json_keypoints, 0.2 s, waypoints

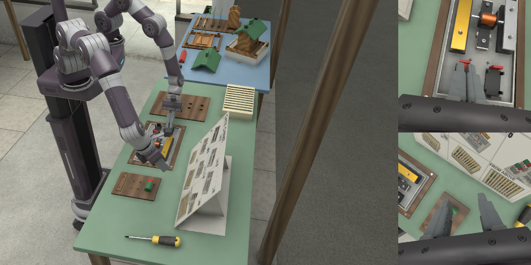R 465 -420 205, 30 30 -91, 70 -71 0, 44. L 400 -32 52, -1 -62 -79, -100 1 0, 6. Base. Camera 702 -1195 1074, -10 74 -66, 98 17 5
{"right": {"points": [429.5, -455.9, 313.6, 442.8, -397.2, 204.9, 488.1, -442.9, 204.8]}, "left": {"points": [401.4, 42.4, 146.3, 387.6, -31.6, 52.0, 413.2, -31.9, 51.9]}, "base": [0.0, 0.0, 0.000]}

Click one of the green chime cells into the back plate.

{"right": {"points": [429.8, -456.0, 313.9, 443.0, -397.3, 205.2, 488.4, -443.0, 205.1]}, "left": {"points": [400.9, 42.0, 151.2, 385.8, -31.2, 56.3, 413.6, -31.5, 56.2]}, "base": [0.4, -0.7, 0.000]}
